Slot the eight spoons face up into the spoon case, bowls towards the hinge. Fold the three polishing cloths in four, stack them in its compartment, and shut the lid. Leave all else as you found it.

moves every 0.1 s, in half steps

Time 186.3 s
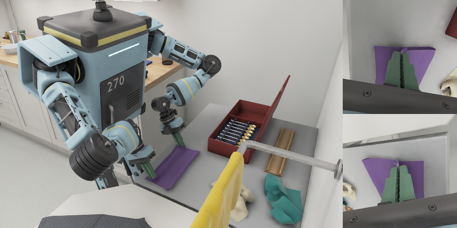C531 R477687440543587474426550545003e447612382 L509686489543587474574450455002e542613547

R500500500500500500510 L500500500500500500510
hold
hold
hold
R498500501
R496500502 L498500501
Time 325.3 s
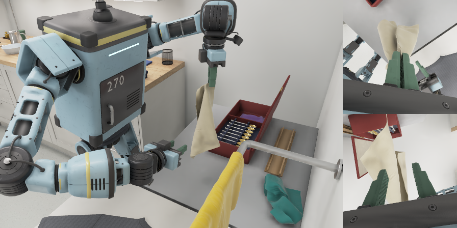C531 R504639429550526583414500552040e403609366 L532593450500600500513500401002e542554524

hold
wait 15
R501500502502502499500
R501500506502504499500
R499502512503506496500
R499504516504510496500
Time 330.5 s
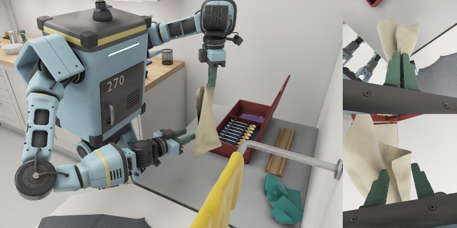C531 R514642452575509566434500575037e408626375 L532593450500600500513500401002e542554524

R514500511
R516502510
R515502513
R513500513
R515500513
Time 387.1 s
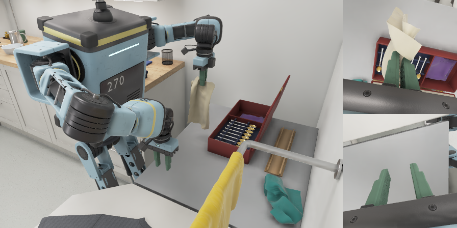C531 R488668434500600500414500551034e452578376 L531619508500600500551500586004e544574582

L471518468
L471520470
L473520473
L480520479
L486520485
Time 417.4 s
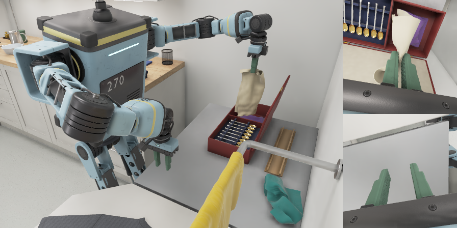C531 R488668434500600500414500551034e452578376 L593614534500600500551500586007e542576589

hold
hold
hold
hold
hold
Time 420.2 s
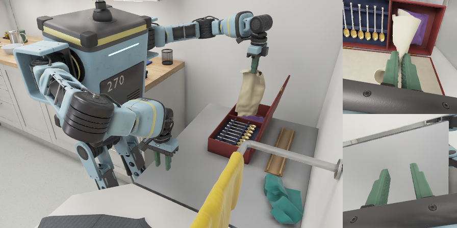C531 R488668434500600500414500551034e452578376 L593615533500600500561500579007e542577588

L501504497500516500500
L501502497500514500500
L503504496500516500500
L503504496500516500500
L503504496500514500500
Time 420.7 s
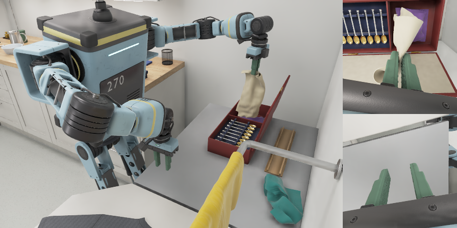C531 R488668434500600500414500551034e452578376 L593616532500600500573500569007e542577587

L501502497500516500500e502494499
L501502497500516500500
L501504497500516500500
L503502496500516500500
L503504496500514500500
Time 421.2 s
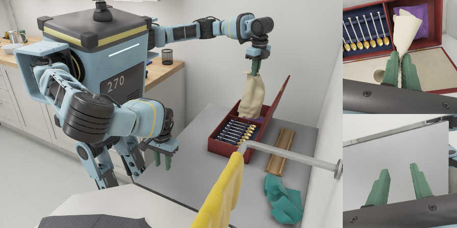C531 R488668434500600500414500551034e452578376 L594617531500600500582500557007e543577586

L501504497500514500500
L501502497500514500500
L503502496500514500500
L503504496500514500500
L501504497500512500500
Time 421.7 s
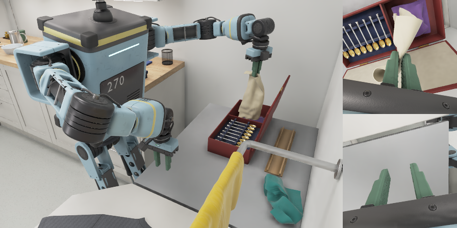C531 R488668434500600500414500551034e452578376 L594618530500600500589500546007e543577585

L502502499500508500500
L500502500500506500500
L500502500500504500500
L500500500500504500500
hold
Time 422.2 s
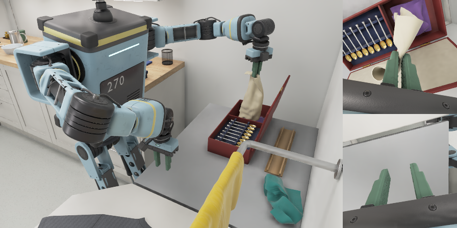C531 R488668434500600500414500551034e452578376 L595618530500600500592500539007e543577585

hold
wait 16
L499502498
L501504497
L501508497
L499510498
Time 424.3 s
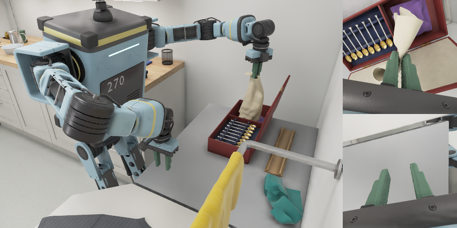C531 R488668434500600500414500551034e452578376 L595620530500600500592500539007e543578585

L498514496
L498516496
L499518494
L499518494
L501518497
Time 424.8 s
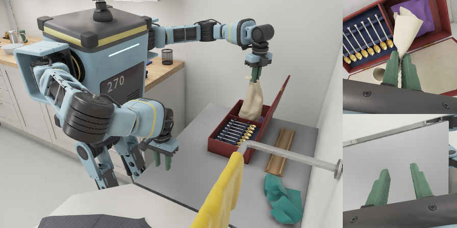C531 R488668434500600500414500551034e452578376 L594624528500600500592500539007e544579585

L503516501
L504514504500498500500
L504512509
L507512514500498500500
L511510517500498500500
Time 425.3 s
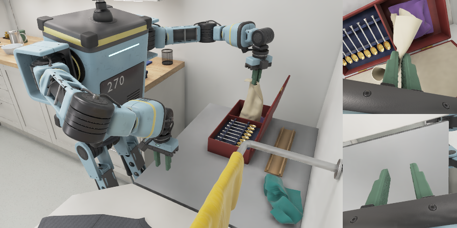C531 R488668434500600500414500551034e452578376 L596628531500600500591500541007e543581585

L511510517500496500500
L511508517
L512508519500496500500
L512510519499494498500
L512510519499492498500
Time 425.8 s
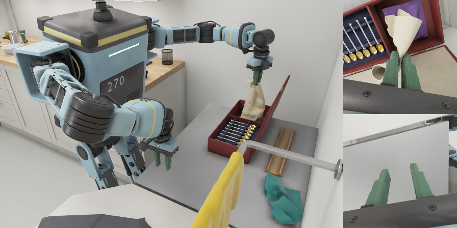C531 R488668434500600500414500551034e452578376 L599630535500600500590500544007e542582587

L513510521500492500500
L513510521500492500500e497496504
L513512521500492500500
L513510521500492500500
L511514521500490500500
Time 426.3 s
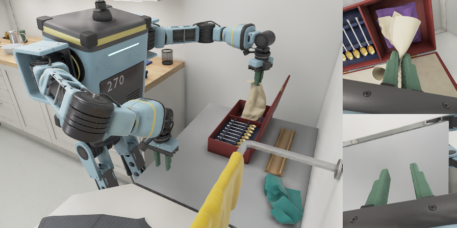C531 R488668434500600500414500551034e452578376 L602634542500600500586500552007e542582588

L512512519500490500500
L512512519500490500500
L512514519500490500500
L513514521500490500500
L512514519502488499500
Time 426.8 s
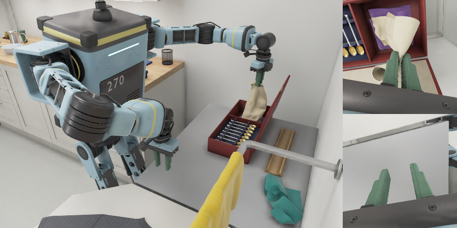C531 R488668434500600500414500551034e452578376 L606638547500600500580500560007e541583589

L512514519502488499500
L512514519500490500500
L511514517500488500500
L508516516500488500500
L508518516500488500500
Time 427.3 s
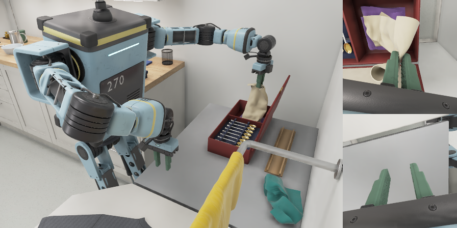C531 R488668434500600500414500551034e452578376 L608641552500600500573500568007e541584589

L510520515500490500500
L508520512499490498500
L504522509499488498500
L504524507500488500500
L504526504500488500500
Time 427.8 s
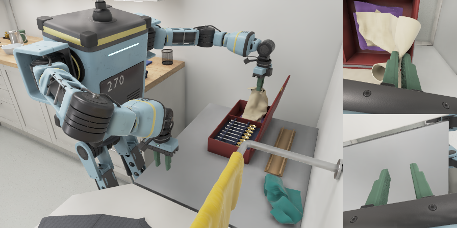C531 R488668434500600500414500551034e452578376 L610648555500600500565500576007e541587588

L504526504500488500500
L503526505502488499500
L502524504502488499500
L502524504500490500500
L503524505500490500500
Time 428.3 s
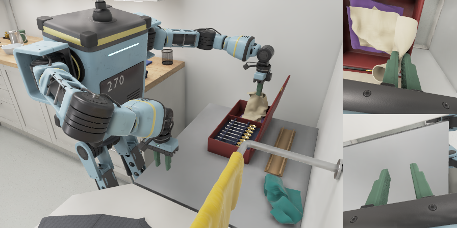C531 R488668434500600500414500551034e452578376 L611655556500600500556500583007e541589587

L503520505500490500500
L502516504500492500500
L501510502
L500506500500498500500
L500504500
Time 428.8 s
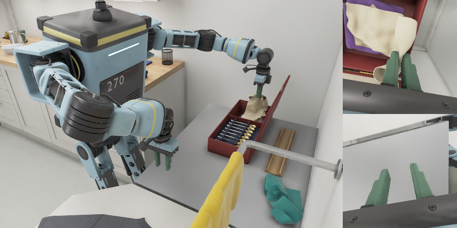C531 R488668434500600500414500551034e452578376 L611658557500600500552500586007e542591586

Le502494499
hold
hold
hold
L499502498
L497504495
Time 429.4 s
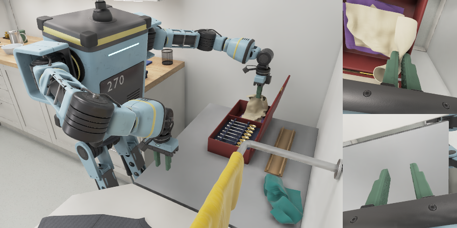C531 R488668434500600500414500551034e452578376 L611659557500600500551500586007e542590586

L493508490
L491512487
L489516483
L487516479
L487516479
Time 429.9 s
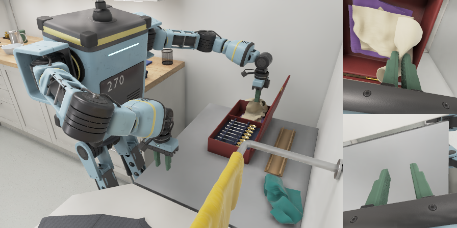C531 R488668434500600500414500551034e452578376 L609662553500600500552500586007e541592586

L486516480
L485516479
L487516478
L487518478
L487518479
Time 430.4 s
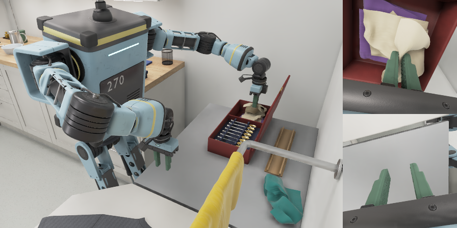C531 R488668434500600500414500551034e452578376 L605667547500600500552500586007e541594585

L489518483
L490518485
L490520485
L490520485
L491520487
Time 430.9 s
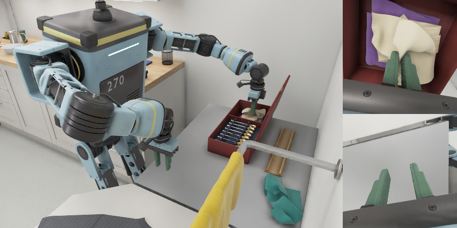C531 R488668434500600500414500551034e452578376 L602673542500600500552500586007e541596584

L492520488
L494522487
L495520489
L494520492
L495518494
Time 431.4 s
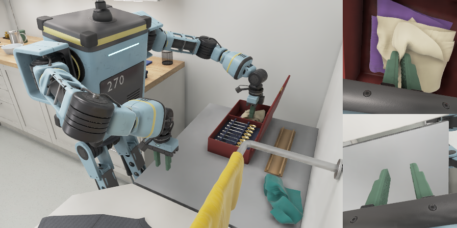C531 R488668434500600500414500551034e452578376 L600678539500600500551500586007e541599582

L497518495
L498516496e504500494
L498514496
L499512498
L499512498
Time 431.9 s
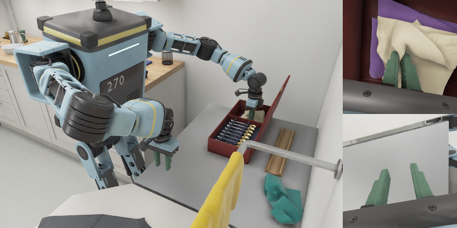C531 R488668434500600500414500551034e452578376 L600682538500600500552500586007e542600580

L499512498
L499510498
L500506500
L500504500
L500504500
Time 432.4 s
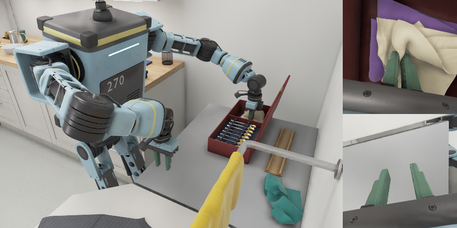C531 R488668434500600500414500551034e452578376 L600685538500600500552500586007e542601579

hold
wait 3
L500498500
L501494502
L502490504
L502486504
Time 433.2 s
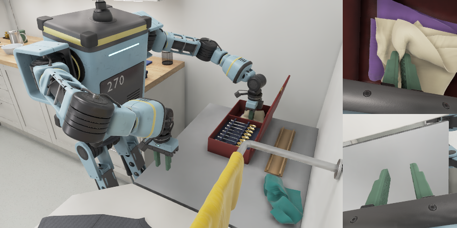C531 R488668434500600500414500551034e452578376 L600684538500600500551500586007e542601580

L504482504
L504480504
L503480505
L503480505
L503478505
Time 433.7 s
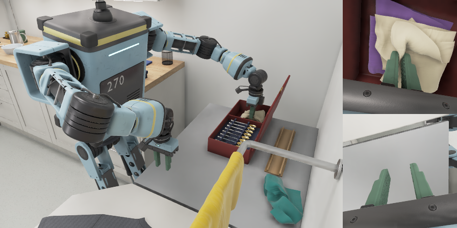C531 R488668434500600500414500551034e452578376 L601679539500600500552500586007e542598582

L502478504
L504478503
L501478502
L500480500
L500480500
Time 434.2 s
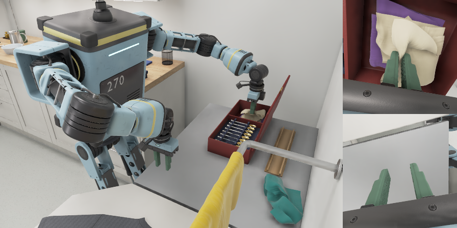C531 R488668434500600500414500551034e452578376 L601672540500600500551500586007e542596584

L499480498
L497482495
L496488491
L493494490
L492498488
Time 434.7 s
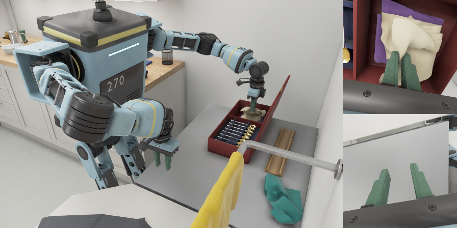C531 R488668434500600500414500551034e452578376 L600668538500600500552500586007e542595584

L491502487
L489504483
L489506483
L493506486
L494504487
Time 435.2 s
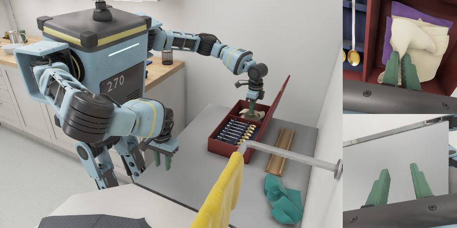C531 R488668434500600500414500551034e452578376 L598669535500600500552500586007e542595583

L494502492
L496502496
hold
hold
hold
L501496502
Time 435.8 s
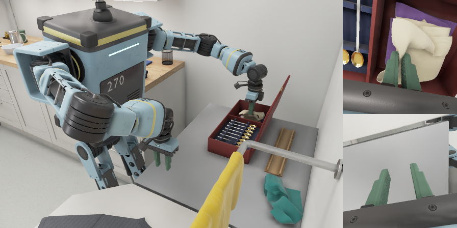C531 R488668434500600500414500551034e452578376 L597670533500600500552500586007e542596583

L504494503
L505490506
L504486509
L506482513
L508480512
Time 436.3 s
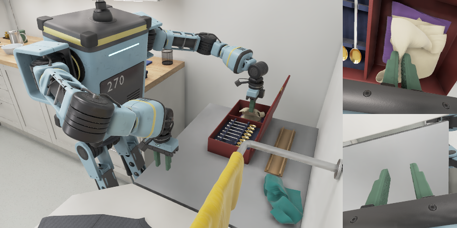C531 R488668434500600500414500551034e452578376 L598666535500600500552500586007e542594584

L509476513e501484506
L510474515
L510474515
L509474513
L507474510500502500500
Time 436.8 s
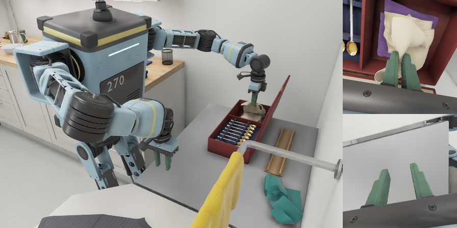C531 R488668434500600500414500551034e452578376 L601659539500600500552500586007e542591586

L504472509500506500500
L503468505500508500500
L504466503500508500500
L503466501500508500500
L500466500500510500500
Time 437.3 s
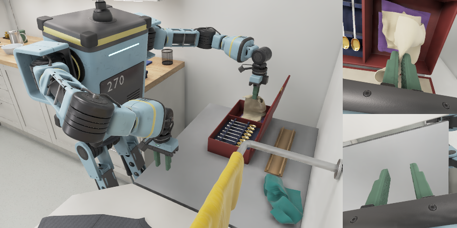C531 R488668434500600500414500551034e452578376 L601651540500600500557500582007e541588588

L499466498500510500500
L500466500501510502500
L499466498501512502500
L497466495500512500500
L496468493500512500500
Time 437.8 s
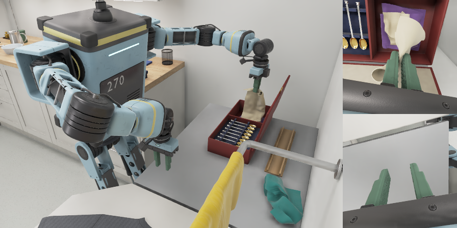C531 R488668434500600500414500551034e452578376 L601641540500600500566500575007e542585588

L496470493500514500500
L496472491500516500500
L493472490500516500500
L492472488500516500500e502484499
L492474488500516500500
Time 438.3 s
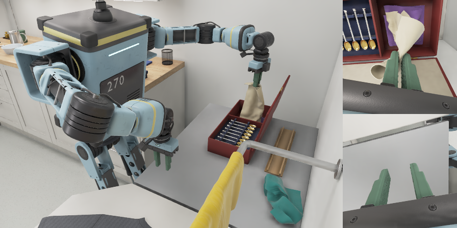C531 R488668434500600500414500551034e452578376 L599633537500600500576500565007e542582588

L494474487500516500500
L494474487500516500500
L494474487500514500500
L493476490500514500500
L493480490500512500500
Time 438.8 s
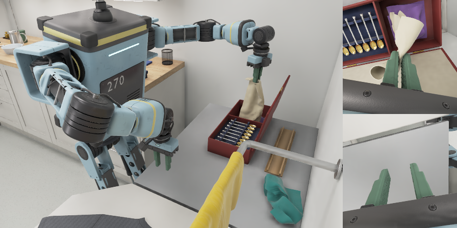C531 R488668434500600500414500551034e452578376 L598626534500600500585500553007e543580587

L495484489500510500500
L495486489500508500500
L495486489500508500500
L493486490500508500500
L494488492501506502500
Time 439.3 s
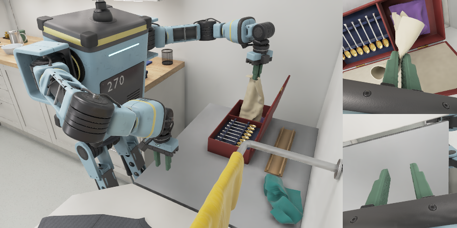C531 R488668434500600500414500551034e452578376 L596622531500600500589499546007e543578586

L496490493498504501500
L496492493498504501500
L497494495
L498496496500502500500
hold
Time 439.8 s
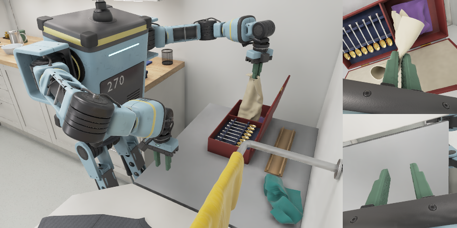C531 R488668434500600500414500551034e452578376 L595620529500600500590500543007e543578585

hold
hold
hold
hold
hold
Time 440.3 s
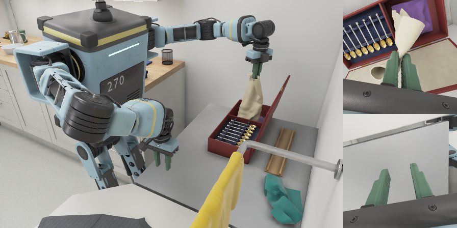C531 R488668434500600500414500551034e452578376 L595620529500600500590500543007e543578585

hold
hold
hold
hold
hold
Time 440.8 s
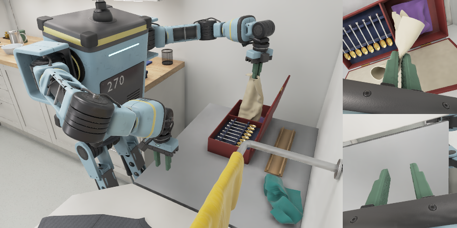C531 R488668434500600500414500551034e452578376 L595620529500600500590500543007e543578585

hold
hold
hold
hold
hold
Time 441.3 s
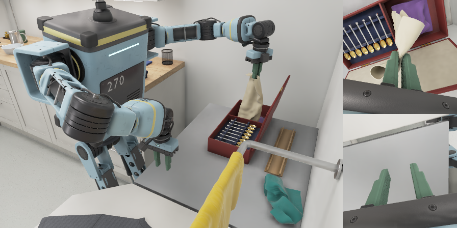C531 R488668434500600500414500551034e452578376 L595620529500600500590500543007e543578585

hold
hold
hold
hold
hold
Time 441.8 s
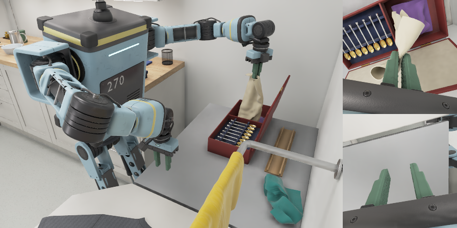C531 R488668434500600500414500551034e452578376 L595620529500600500590500543007e543578585

hold
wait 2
L499502498
L498502496502498499500
L497502495
L496504496500498500500
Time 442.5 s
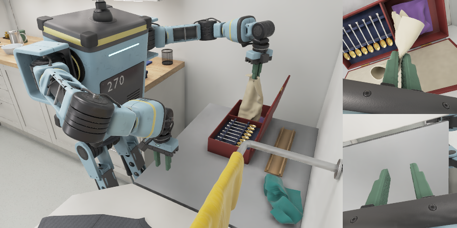C531 R488668434500600500414500551034e452578376 L594620529500600500590500543007e544578585

L495504494500496500500
L495504494500496500500
L494506492500496500500
L494506492500496500500
L495506494500496500500
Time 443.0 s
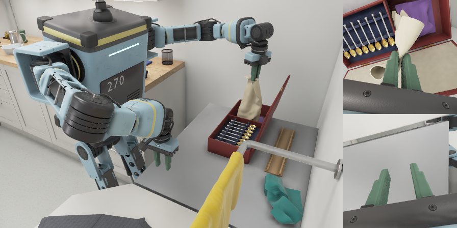C531 R488668434500600500414500551034e452578376 L593622527500600500588500547007e544579584

L497506495
L497508495500498500500
L496510496
L496510497500498500500
L500510500
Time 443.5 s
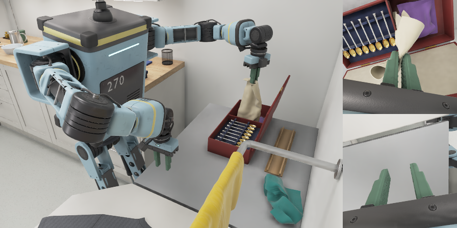C531 R488668434500600500414500551034e452578376 L592624526500600500587500549007e544580584

L500512500
L500514500
L499514498
L499512498
L499512498
